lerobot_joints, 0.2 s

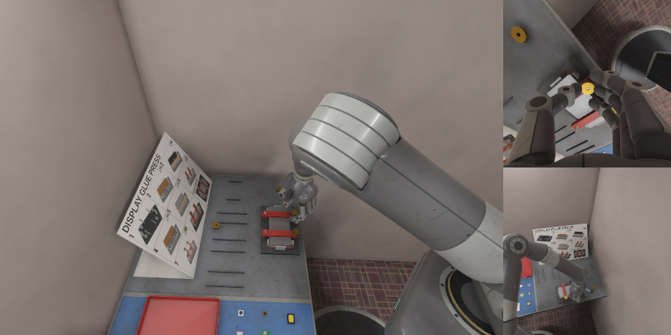R joints -33 57 -53 117 55 53 102, 523 -88 73, 0 0 -100, -100 0 0, 21, tips 0 -22 175, 30 13 177, 0 23 179, -30 14 177. Torso joints 842. Base. Camera 274 421 810, 49 -53 -70, -71 -70 3
{"j1.pos": -32.7, "j2.pos": 57.1, "j3.pos": -52.5, "j4.pos": 116.7, "j5.pos": 55.2, "j6.pos": 53.1, "j7.pos": 102.1, "grip.pos": 14, "thumb_x.pos": 0.0, "thumb_y.pos": -21.6, "thumb_z.pos": 175.4, "index_x.pos": 30.3, "index_y.pos": 13.0, "index_z.pos": 176.6, "middle_x.pos": 0.0, "middle_y.pos": 22.6, "middle_z.pos": 178.9, "ring_x.pos": -30.3, "ring_y.pos": 14.3, "ring_z.pos": 176.7, "t1.pos": 841.5, "forward.pos": 0.0, "left.pos": 0.0, "turn_left.pos": 0.0}

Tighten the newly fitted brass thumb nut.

{"j1.pos": -35.9, "j2.pos": 61.1, "j3.pos": -56.9, "j4.pos": 116.8, "j5.pos": 58.1, "j6.pos": 58.3, "j7.pos": 124.0, "grip.pos": 5, "thumb_x.pos": 0.0, "thumb_y.pos": -21.2, "thumb_z.pos": 175.4, "index_x.pos": 30.3, "index_y.pos": 13.2, "index_z.pos": 176.6, "middle_x.pos": 0.0, "middle_y.pos": 22.1, "middle_z.pos": 178.9, "ring_x.pos": -30.3, "ring_y.pos": 14.2, "ring_z.pos": 176.8, "t1.pos": 841.5, "forward.pos": -0.1, "left.pos": 0.0, "turn_left.pos": 0.0}
